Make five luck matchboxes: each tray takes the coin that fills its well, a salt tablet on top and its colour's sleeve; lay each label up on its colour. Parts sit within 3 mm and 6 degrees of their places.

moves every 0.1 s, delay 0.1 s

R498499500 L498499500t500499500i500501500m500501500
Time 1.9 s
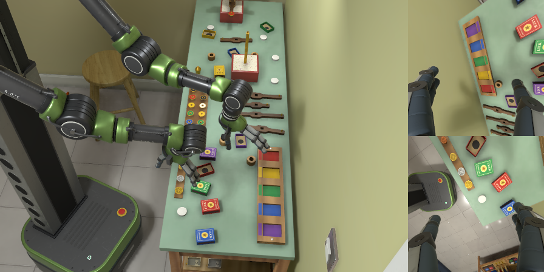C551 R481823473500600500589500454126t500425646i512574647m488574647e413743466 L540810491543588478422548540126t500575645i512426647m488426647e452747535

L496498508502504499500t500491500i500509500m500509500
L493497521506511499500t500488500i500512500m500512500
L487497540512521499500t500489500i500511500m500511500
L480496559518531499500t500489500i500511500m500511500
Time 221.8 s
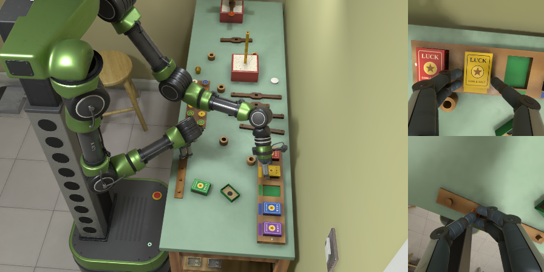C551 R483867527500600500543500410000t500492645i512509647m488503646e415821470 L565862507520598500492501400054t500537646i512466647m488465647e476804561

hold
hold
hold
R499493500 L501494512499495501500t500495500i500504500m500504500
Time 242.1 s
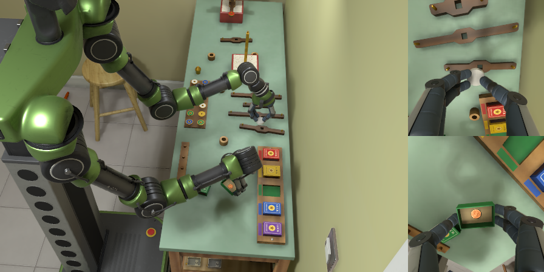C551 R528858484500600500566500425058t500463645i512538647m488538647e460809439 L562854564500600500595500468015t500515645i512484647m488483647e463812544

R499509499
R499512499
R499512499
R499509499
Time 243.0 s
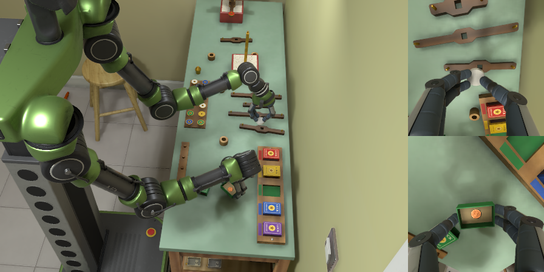C551 R528862484500600500566500425058t500463645i512538647m488538647e459809439 L562854564500600500595500468015t500515645i512484647m488483647e463812544

R499518500
R499522500
R499519499
R499512499
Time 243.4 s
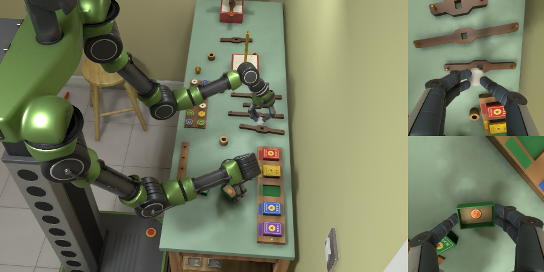C551 R528869484500600500566500425058t500463645i512538647m488538647e460809439 L562854564500600500595500468015t500515645i512484647m488483647e463812544

hold
hold
hold
hold
R499500499t500507499i500493499m500493499 L494495488500502500500
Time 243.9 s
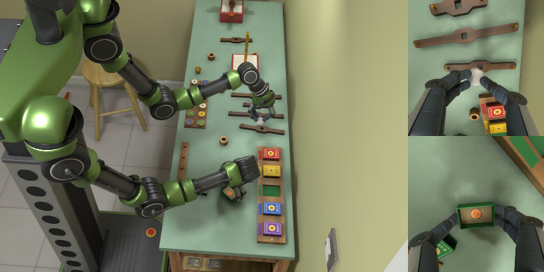C551 R528870484500600500566500425058t500463645i512538647m488538647e460809439 L562854564500600500595500468015t500515645i512484647m488483647e463812544

Rt500502500i500498500m500498500 L489491476500504500500
R499500499t500499500i500501500m500501500 L481490456500508500500
R499497499t500498500i500502500m500502500 L474491440500511500500
R499485499t500497500i500504500m500504500 L470495429500513500500
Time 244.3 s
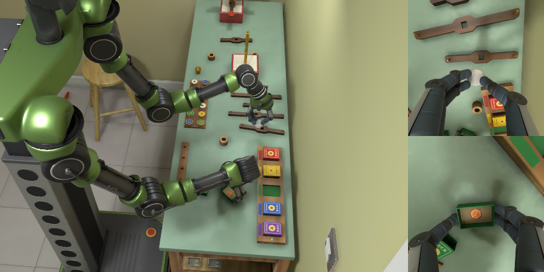C551 R528870484500600500566500425062t500460645i512540647m488540647e460809439 L557852550500600500592500460015t500515645i512484647m488483647e459814540

R499473498500501500500t500496500i500504500m500504500 L468499425500514500500
R499469489500505500500t500495500i500504500m500504500 L467502424500514500500
R500473476500512500500i500502500m500502500 L467504423500515500500
R500479456500521500500 L467505423500515500500
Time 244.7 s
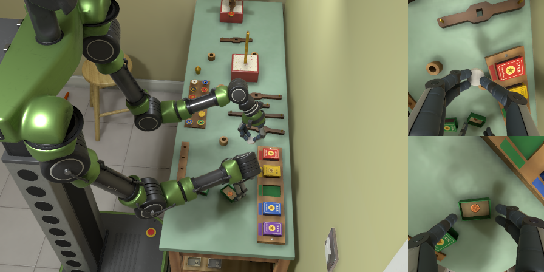C551 R529862482500600500563500422070t500456645i512543647m488543647e459809438 L548852530500600500586500449015t500515645i512484647m488483647e449818533

R500484438500529500500 L467506423500515500500
R501488426500535500500 L467507423499514501500
R501493421500537500500 L467508424499514501500
R500499422500537500500 L468511426499513500500
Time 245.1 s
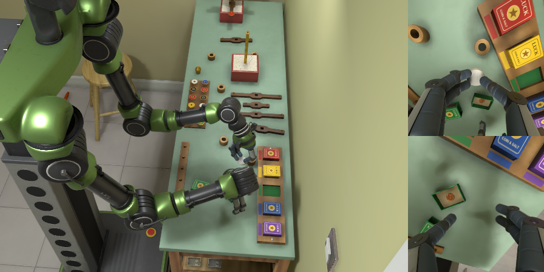C551 R529858458500600500529500404071t500455645i512543647m488543647e451814429 L537855503500600501575500434015t500515645i512484647m488483647e441819529

R500505427500535500500 L470514432499513500500
R500509440500529500500 L475516444500511500500
R500511455499522500500 L481515459500508500500
R499509473499513500500 L488511475
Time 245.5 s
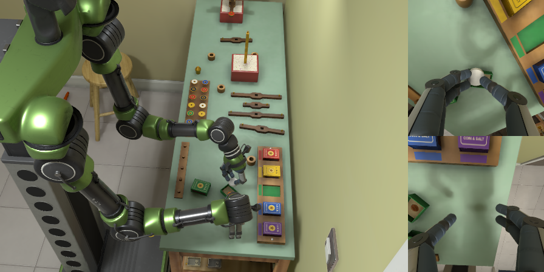C551 R529860441500600501501501400071t500455645i512543647m488543647e444817422 L530859487500600501568501427015t500515645i512484647m488483647e438820527

R499505486 L494506488499502500500
R499501495
hold
hold
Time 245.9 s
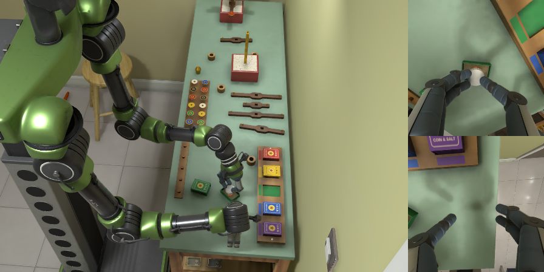C551 R529861437500600500495500400071t500455645i512543647m488543647e443817421 L528861484500600500567500426015t500515645i512484647m488483647e437820527

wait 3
L499499501
hold
hold
L500508501
L500516501
L500520501500501500500
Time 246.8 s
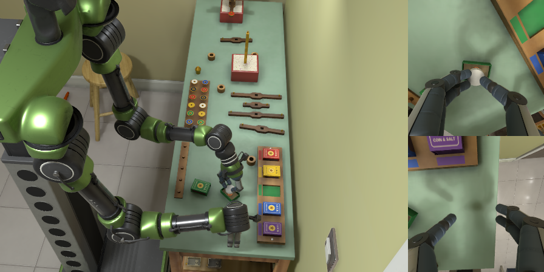C551 R529861437500600500495500400071t500455645i512543647m488543647e443817421 L529862484500600500567500426015t500515645i512484647m488483647e437820527

L500517501
hold
hold
R499500501
